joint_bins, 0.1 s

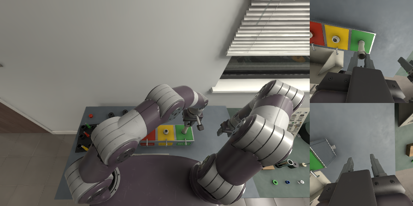R joints 42 33 45 85 3 15 -38, 332 -426 950, 1 1 -100, -11 -99 -1, 52. L joints -52 46 26 64 0 44 52, 364 -197 1028, 0 0 -100, 1 -100 0, 23. Torso joints 873. Base. Head 0 55. Camera 15 -3 1738, 57 0 -82, 0 -100 0

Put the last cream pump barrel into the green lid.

128 128 128 128 128 128 128 141 128 129 128 128 128 127 128 51 128 128 128 128 128 128
